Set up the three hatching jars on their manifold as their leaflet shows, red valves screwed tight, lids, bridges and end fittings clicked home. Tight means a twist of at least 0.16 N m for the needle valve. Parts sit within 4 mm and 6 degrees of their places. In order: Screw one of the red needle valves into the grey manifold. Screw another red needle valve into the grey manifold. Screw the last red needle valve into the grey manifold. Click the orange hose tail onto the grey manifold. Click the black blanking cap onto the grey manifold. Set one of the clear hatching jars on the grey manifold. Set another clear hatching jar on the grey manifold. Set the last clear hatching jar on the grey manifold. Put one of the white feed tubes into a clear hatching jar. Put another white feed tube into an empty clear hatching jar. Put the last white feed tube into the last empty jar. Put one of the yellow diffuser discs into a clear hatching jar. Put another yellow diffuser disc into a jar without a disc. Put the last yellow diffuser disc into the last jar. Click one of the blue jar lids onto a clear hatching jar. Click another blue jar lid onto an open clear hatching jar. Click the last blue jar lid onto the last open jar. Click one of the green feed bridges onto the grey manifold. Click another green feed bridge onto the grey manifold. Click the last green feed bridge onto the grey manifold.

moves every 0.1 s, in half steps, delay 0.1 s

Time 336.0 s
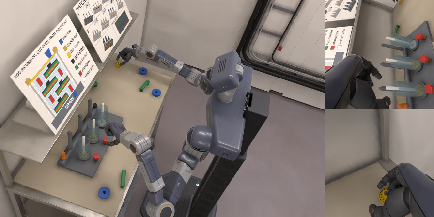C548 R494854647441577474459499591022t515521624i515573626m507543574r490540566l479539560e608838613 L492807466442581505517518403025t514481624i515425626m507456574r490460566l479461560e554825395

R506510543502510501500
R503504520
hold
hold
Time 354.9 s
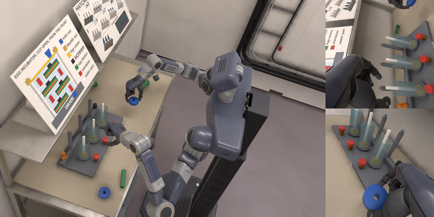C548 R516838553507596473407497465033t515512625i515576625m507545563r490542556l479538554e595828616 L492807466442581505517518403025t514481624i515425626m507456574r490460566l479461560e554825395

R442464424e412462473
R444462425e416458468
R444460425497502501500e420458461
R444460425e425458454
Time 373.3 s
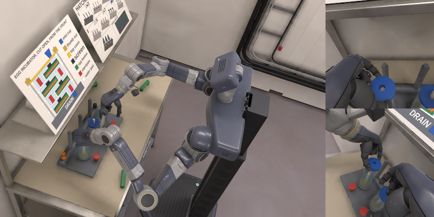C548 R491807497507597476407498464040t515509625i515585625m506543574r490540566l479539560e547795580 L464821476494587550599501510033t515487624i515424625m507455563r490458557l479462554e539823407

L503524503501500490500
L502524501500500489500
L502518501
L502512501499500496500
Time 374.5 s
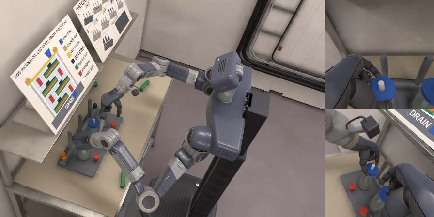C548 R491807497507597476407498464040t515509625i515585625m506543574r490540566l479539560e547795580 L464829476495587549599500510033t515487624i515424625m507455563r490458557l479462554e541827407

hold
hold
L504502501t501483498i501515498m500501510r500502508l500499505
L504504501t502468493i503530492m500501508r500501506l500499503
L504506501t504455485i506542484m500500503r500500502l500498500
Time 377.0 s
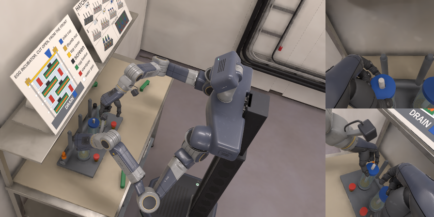C548 R491807497507597476407498464040t515509625i515585625m506543574r490540566l479539560e547795580 L463830476494587550599501510031t517485624i515422625m507455563r490457555l478458550e542829408

L504492501500500500500t502479496i502522496
Lt502480496i502520496
Lt502481497i502519497
Lt502482497i502518497
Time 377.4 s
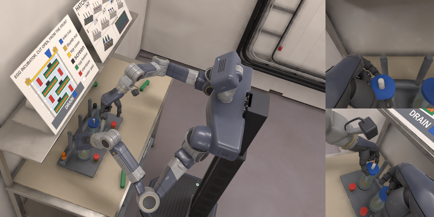C548 R491807497507597476407498464040t515509625i515585625m506543574r490540566l479539560e547794580 L464829476494587550599501510032t517485624i514422625m507455563r490457555l478458550e542828408

L504504501
L504508501t502482497i502517497
L504506501
Lt503483497
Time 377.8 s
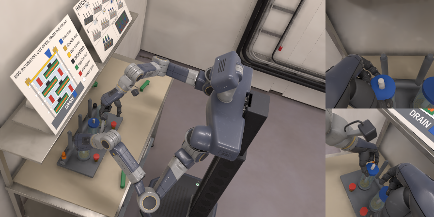C548 R491807497507597476407498464040t515509625i515585625m506543574r490540566l479539560e547795580 L464830476494587550599501510032t518485624i514422625m507455563r490457555l478458550e542829408

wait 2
Lt502483498i502516498
hold
L504500501
Le497494497
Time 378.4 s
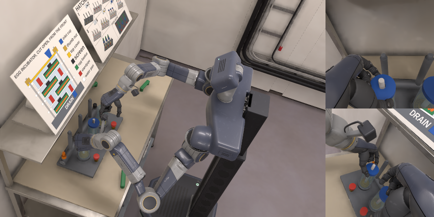C548 R491807497507597476407498464040t515509625i515585625m506543574r490540566l479539560e547795580 L464831476493587550599502510032t519485625i514422625m507455563r490457555l478458550e543829408

hold
hold
hold
R508504520497506501500t500495500i500505500 Lt501492499i500508499
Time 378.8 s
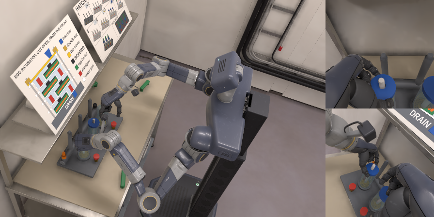C548 R491807497507597476407498464040t515509625i515585625m506543574r490540566l479539560e547795580 L464831476493587550599502510032t519485625i515422625m507455563r490457555l478458550e543829407

R514512539497514503500e518514540 Lt499500500i500500501
R521518561497522503500e527516556 Lt500501500i500498500
R526522575494528504500e535524563 L506496502t500502500i500497500
R527526584494532504500 L507484498t500503500i500497500
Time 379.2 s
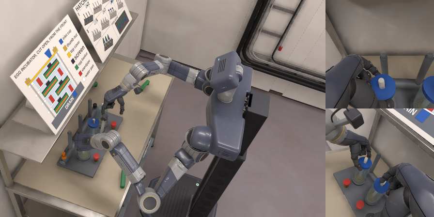C548 R494810507502596473403495476047t515504625i515589625m506543574r490540566l479539560e551797588 L464831476494587550599501510035t519487625i514420626m507455563r490457555l478458550e543829407

R529528587494534504500 L508468494497502501500t499505500i500495500m500501503r500501502l500501501
R530530587494534506500 L517456487495506502500t498504500m500501507r500502506l501502505
R530528587492534506500e560538558 L528450480493508502500t497502500m500502507r500501504l501501504
R530528589492536504500e562534552 L541448474493510502500i501500500m500501507r500503504l501501506
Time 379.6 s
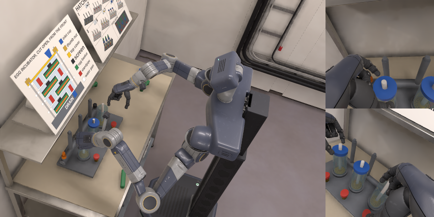C548 R499817525490594468401490502048t515504625i515589625m506543574r490540566l479539560e561806602 L466824474494588548600502508041t518491625i514415626m507456567r490459559l478460553e542826406

R530530589494536504500e565538544 L554446475490512503500m500500505r500501505
R530530587494534504500e569542539 L567450479489516502500l501501504
R530528587494534504500e571542534 L574454484489516500500r500499503l500500502
R530528587494534504500e572544526 L570462487491514501500r500500502l500500501
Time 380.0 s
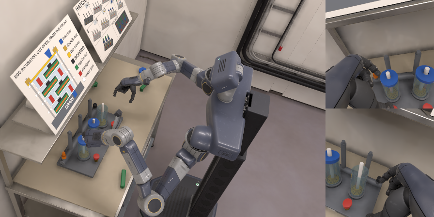C548 R504823544478592467405488529048t515504625i515589625m506543574r490540566l479539560e576814612 L479813468497591542600504498041t516492625i515415626m507457573r490460564l479461559e544820400

R530530587494534504500e575542521 L563470491491512501500m500500501l500500501
R529530587494534504500e578542515 L549478494494510500500
R529530587494534504500e578542509 L536486496496508499500
R529530587494534506500e577540500 L518492498498504499500
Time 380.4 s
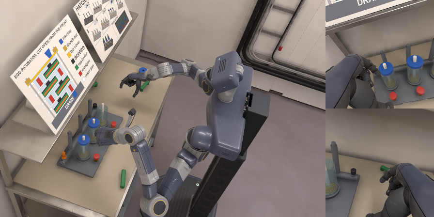C548 R510829564466589470416486553048t515504625i515589625m506543574r490540566l479539560e593824617 L491807466499593537599505489041t516492625i515415626m507457574r490460566l478461560e547816396

R529530585494536506500e574540495
R529530585494536504500e570538489 L502498501
R529528585494534504500e567536484
R529528585494534504500e565534479
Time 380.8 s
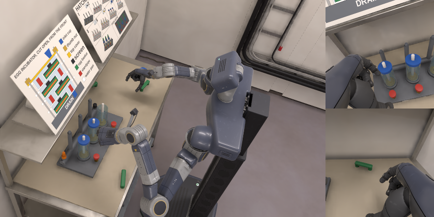C548 R515836583455586476434486574048t515504625i515589625m506543574r490540566l479539560e610833616 L492807466500593536599505488041t516492625i515415626m507457574r490460566l478461560e547815396

R532528584494536506500e560532475
R532530584494536506500e555532471
R532530584494534506500e550530467
R532528582494534504500e541526468
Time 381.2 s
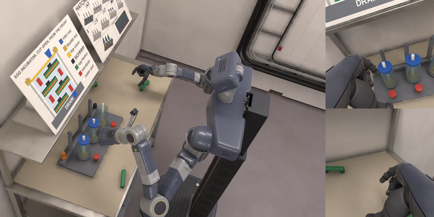C548 R521842601446583484456488589048t515504625i515589625m506543574r490540566l479539560e624841611 L492807466500593536599505488041t516492625i515415626m507457574r490460566l478461560e547815396

R532528582494534504500e534522470
R532528582494536506500e528522470
R532528582494536506500e521520471
R531528581494534506500e513516475
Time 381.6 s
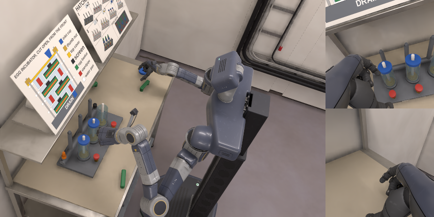C548 R528848620440580495481492598048t515504625i515589625m506543574r490540566l479539560e633846604 L492807466500593536599505488041t516492625i515415626m507457574r490460566l478461560e547815396

R531528581494534506500e507514479
R528526576494532504500e502512484
R526522564494528504500e498508489
R519516549497522503500e498506495
